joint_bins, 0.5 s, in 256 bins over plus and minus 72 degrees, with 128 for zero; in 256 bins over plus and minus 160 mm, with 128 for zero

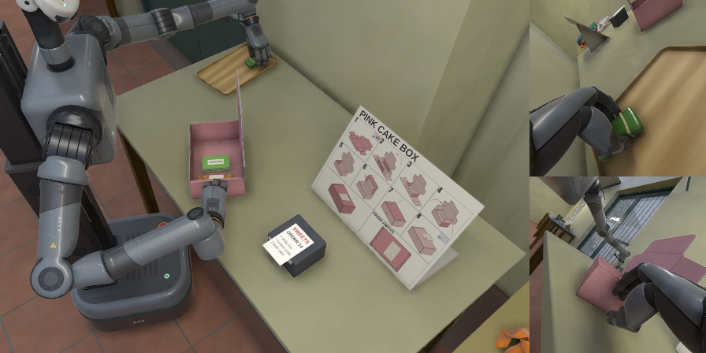R joints -23 51 10 125 122 -66 -75, 372 -206 48, 14 60 -79, 18 77 62, 29, tips 17 24 123, 26 70 124, 6 70 125, -15 71 121. L joints 48 50 -16 41 87 -89 -85, 622 459 21, 1 0 -100, -33 94 0, 35, tips 17 -20 124, 26 -72 124, 6 -72 125, -14 -68 122. Torso joints 579. Base. Camera 366 -1006 1107, 12 62 -77, 98 -19 0

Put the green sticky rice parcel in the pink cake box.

128 128 128 128 128 128 128 78 128 128 128 128 128 128 128 128 128 128 128 128 126 132 131 138 129 124 135 86 128 128 128 128 128 128 128 128 128 128 128 128 128 128 128 128
